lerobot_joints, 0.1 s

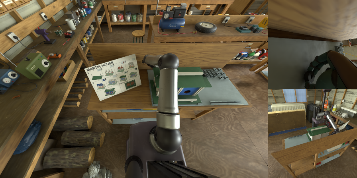R joints 4 64 14 61 -61 70 74, 659 -99 33, -40 -25 -88, 61 -79 -6, 22, tips 15 28 124, 24 65 125, 6 65 125, -10 40 63, -21 39 57. Torso joints 714. Base. Head 0 56. Camera 15 154 728, 56 0 -83, 0 -100 0
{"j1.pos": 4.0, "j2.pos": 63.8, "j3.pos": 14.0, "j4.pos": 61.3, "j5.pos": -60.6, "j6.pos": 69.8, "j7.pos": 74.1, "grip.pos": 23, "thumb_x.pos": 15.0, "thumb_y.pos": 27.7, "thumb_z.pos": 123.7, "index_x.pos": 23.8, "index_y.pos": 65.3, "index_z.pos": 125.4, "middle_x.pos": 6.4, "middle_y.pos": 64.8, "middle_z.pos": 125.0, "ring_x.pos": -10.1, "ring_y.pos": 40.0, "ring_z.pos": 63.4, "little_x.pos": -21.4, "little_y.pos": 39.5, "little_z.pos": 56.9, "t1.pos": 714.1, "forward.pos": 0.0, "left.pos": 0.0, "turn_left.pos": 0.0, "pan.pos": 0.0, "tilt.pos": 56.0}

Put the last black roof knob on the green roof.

{"j1.pos": 4.1, "j2.pos": 62.0, "j3.pos": 14.2, "j4.pos": 61.6, "j5.pos": -60.0, "j6.pos": 70.8, "j7.pos": 73.0, "grip.pos": 8, "thumb_x.pos": 16.7, "thumb_y.pos": 43.5, "thumb_z.pos": 119.4, "index_x.pos": 22.8, "index_y.pos": 56.3, "index_z.pos": 122.4, "middle_x.pos": 5.5, "middle_y.pos": 57.2, "middle_z.pos": 122.6, "ring_x.pos": -10.1, "ring_y.pos": 40.0, "ring_z.pos": 60.4, "little_x.pos": -20.4, "little_y.pos": 40.5, "little_z.pos": 54.9, "t1.pos": 714.1, "forward.pos": -0.1, "left.pos": -0.1, "turn_left.pos": 0.0, "pan.pos": 0.0, "tilt.pos": 56.0}
